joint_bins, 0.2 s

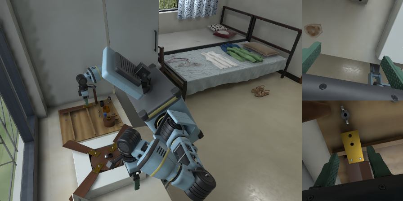R joints 96 88 -77 97 88 -81 7, 407 -569 66, -1 0 -100, -2 100 0, 51. L joints 146 83 -83 124 -66 116 -133, 334 400 305, -1 0 -100, 0 -100 0, 110. Torso joints 393. Base. Camera 479 947 1089, -32 -75 -58, -92 39 0

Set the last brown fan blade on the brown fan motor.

125 127 127 125 129 133 128 108 128 128 128 128 128 128 128 255 128 128 128 128
